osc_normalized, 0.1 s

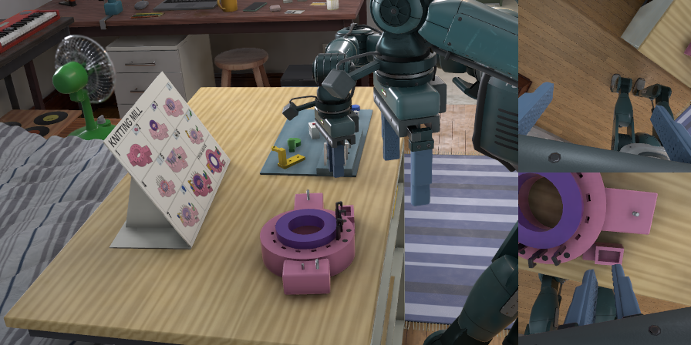R 380 -169 140, 1 0 -100, 12 -99 0, 18. L 387 331 388, 0 0 -100, 0 -100 0, 110. Base. Camera 608 1077 800, -5 -89 -46, -99 11 -10

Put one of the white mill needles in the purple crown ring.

[-0.013, -0.140, -0.013, 0.006, 0.000, -0.067, 0.67, 0.000, 0.000, 0.000, 0.000, 0.000, 0.000, -1.00, 0.000, 0.000, 0.000]
